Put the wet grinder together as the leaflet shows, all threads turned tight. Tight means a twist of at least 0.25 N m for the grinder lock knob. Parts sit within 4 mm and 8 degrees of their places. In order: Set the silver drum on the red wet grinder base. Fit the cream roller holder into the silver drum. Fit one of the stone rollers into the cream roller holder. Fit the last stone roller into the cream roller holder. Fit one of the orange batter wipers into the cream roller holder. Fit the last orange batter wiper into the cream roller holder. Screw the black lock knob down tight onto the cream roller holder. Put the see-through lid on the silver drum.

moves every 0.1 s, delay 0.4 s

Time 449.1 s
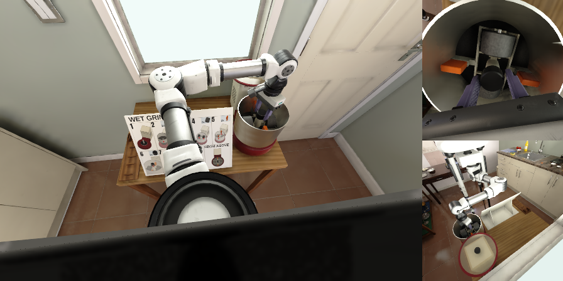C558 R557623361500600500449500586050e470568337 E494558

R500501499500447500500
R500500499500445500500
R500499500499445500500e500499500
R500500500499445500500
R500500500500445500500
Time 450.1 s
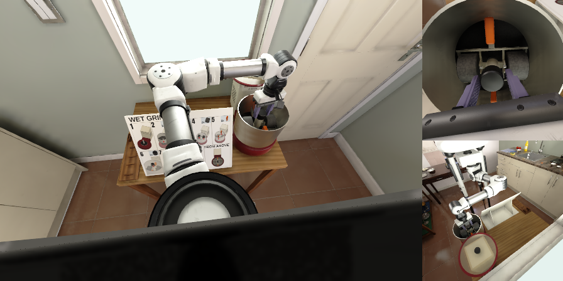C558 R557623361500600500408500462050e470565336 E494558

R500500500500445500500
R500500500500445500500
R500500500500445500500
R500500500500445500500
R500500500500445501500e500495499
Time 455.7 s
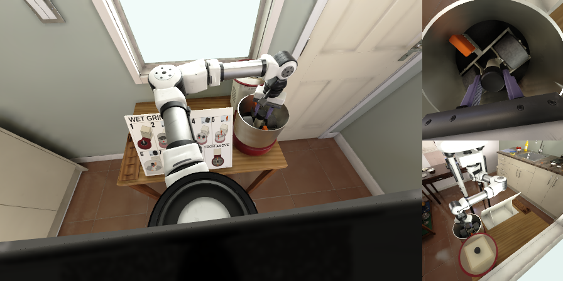C558 R557624361500600500412500548040e470566336 E494558

hold
hold
R500499501500500499510
R500499501500496499500
R500499501500477499500
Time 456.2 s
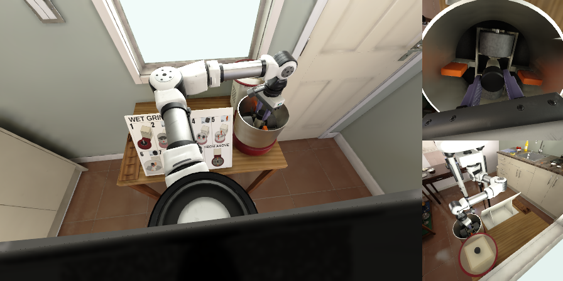C558 R557624361499600500455500589040e470568337 E494558

R500500500500457500500e500500500
R500501499499446500500
R501500499499444500500
R500500500500444500500
R500500500500445500500
R500500500500445500500
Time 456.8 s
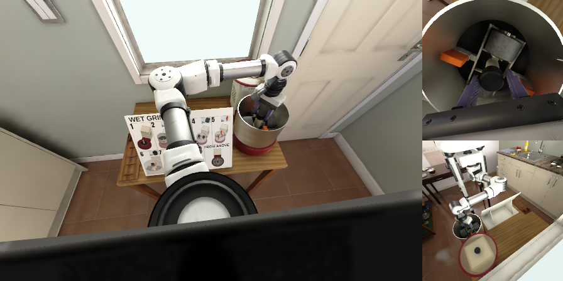C558 R557624361500600500423500563050e470568337 E494558

R500500500499444501500
R500500500499444501500
R500500500500444500500
R500500500500444500500e499496499
R500500500500445500500
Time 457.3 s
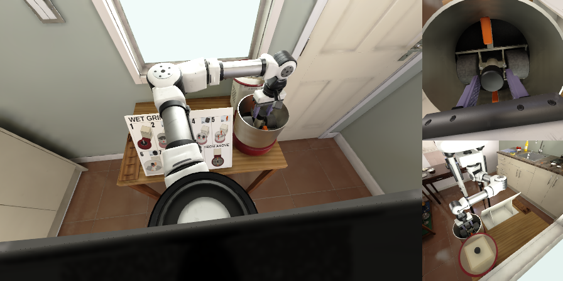C558 R557623361500600500406500467050e470565336 E494558

R500500500500445500500
R500500500500444500500
R500500500500444500500
R500500500499444501500
R500500500499444500500
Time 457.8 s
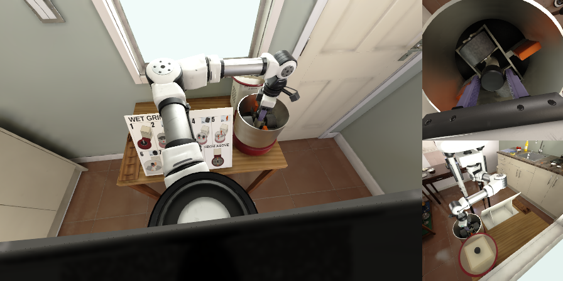C558 R557623361500600500479500402050e470562336 E494558

R500500500500445500500e500494499
R500500500500445501500
R500500500500444501500
R500500500500444500500
R500500500500444500500
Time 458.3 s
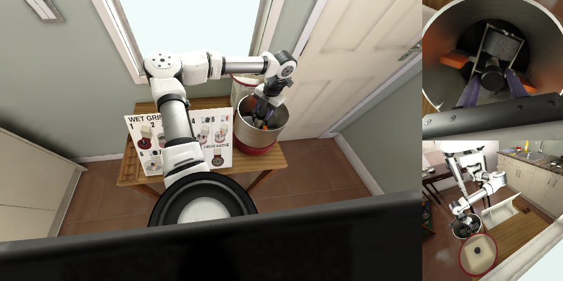C558 R557623361500600500573500431050e470557335 E494558

R500500500500444500500
R500500500500445501500
R500500500500445500500
R500500500499444500500
R500500500499444500500e503490497
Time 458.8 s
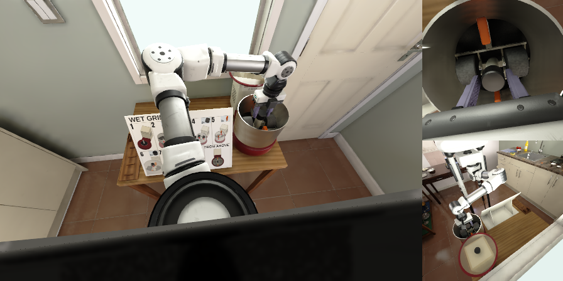C558 R557624361500600500596500527050e471553334 E494558

R500499500500448501500
R500500500500467501500
R500499499500488500500
hold
R500500500500500500460
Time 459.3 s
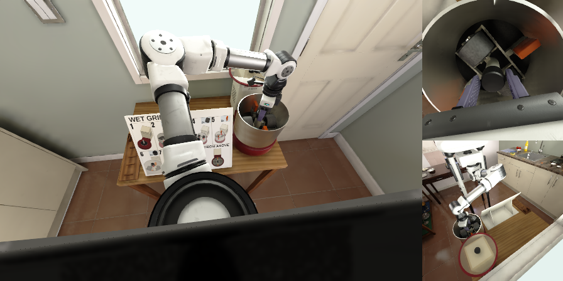C558 R557624361500600500528500596050e473546333 E494558

R500500500500500500460
R500501500500500500460
hold
hold
R500500500500500500460
R500500500500504500500
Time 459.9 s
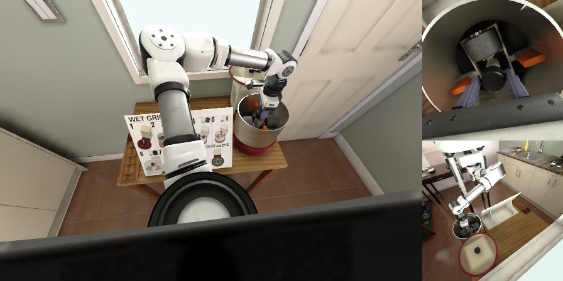C558 R557623361500600500509500600050e474544332 E494558

R500500500500523500500
R500500500500544500500
R500500500500554499500
R500500499500555499500
R500500499500555499500
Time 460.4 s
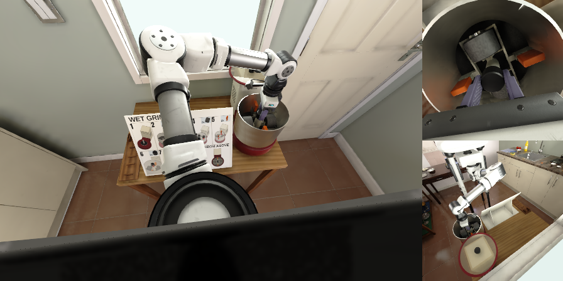C558 R557623361500600500515500599041e474544332 E494558

R500500499500556499500
R500499499500556499500
R500499499500556499500
R499499499500556499500
R499499499500556499500
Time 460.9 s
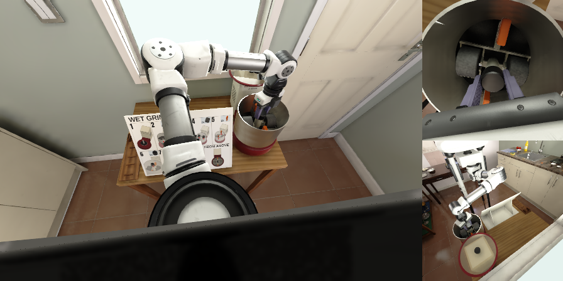C558 R557624361500600500590500543041e472550334 E494558

R499499499500556499500
R499499499500556499500
R499499499499556499500
R498499499499556499500
R498499499499555499500
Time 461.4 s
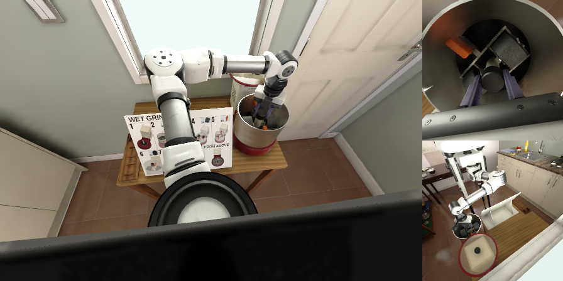C558 R557624361499600500584501445041e471555335 E494558

R498499499499555499500
R498499500499556500500
R498499500499556500500
R498499500500556500500
R498499501500556500500
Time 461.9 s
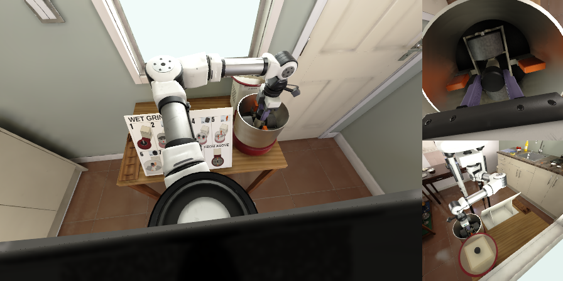C558 R558624361500600501497501400041e470560336 E494558

R498499501500555500500
R498499501500555500500
R499499501500556500500
R499499501501556500500
R499499501501556499500
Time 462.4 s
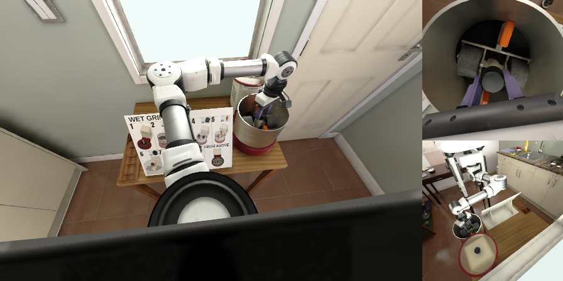C558 R558624361500600500413500451041e470564336 E494558

R499499501500555499500
R500499501500555499500
R500499501500552499500
R500499501500534499500
hold
